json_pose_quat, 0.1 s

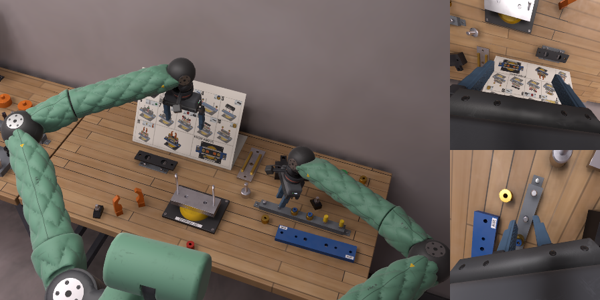R 755 -98 69, -12 21 -97, 87 50 0, 30. L 778 265 301, 0 0 -100, 0 100 0, 110. Base. Camera -379 -325 1566, 63 24 -74, 36 -93 0
{"right": {"position": [0.755, -0.098, 0.069], "rotation": [0.104, -0.498, -0.859, -0.061], "gripper": 0.030}, "left": {"position": [0.778, 0.265, 0.301], "rotation": [0.001, 0.000, -1.000, 0.000], "gripper": 0.110}, "base": [0.000, 0.000, 0.000]}

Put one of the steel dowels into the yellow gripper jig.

{"right": {"position": [0.755, -0.098, 0.046], "rotation": [0.106, -0.497, -0.859, -0.063]}, "left": {"position": [0.777, 0.265, 0.301], "rotation": [0.001, 0.000, -1.000, -0.001]}}
